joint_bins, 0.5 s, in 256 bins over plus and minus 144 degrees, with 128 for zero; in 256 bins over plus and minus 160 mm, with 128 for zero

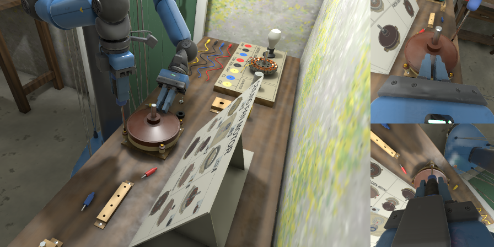R joints -28 4 107 0 -111 105, 407 -45 990, 0 0 -100, -98 -21 0, 30. L joints 2 -26 92 71 -42 87, 371 86 883, 62 -61 -49, -70 -72 0, 13. Torso joints 832. Base. Camera 997 -141 1395, -68 34 -65, 39 92 8

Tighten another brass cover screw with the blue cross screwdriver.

128 128 129 128 127 167 0 128 128 128 128 128 128 35 128 128 128 128
